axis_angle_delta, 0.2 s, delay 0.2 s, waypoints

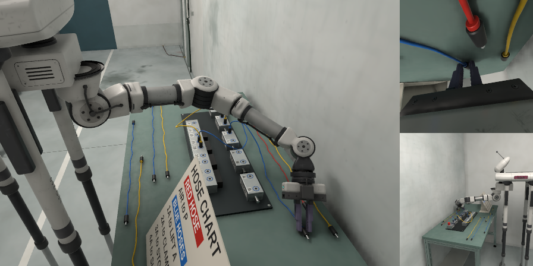R 782 -325 16, -24 -67 -70, 94 -33 0, 16. Base. Camera 401 -722 648, 18 82 -55, 97 -23 -2

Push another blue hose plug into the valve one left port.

position: -0.1 0.2 0.7; rotation: 0.67 0.69 -0.27 0.2; gripper: 0.0
base: 0.0 0.0 0.0
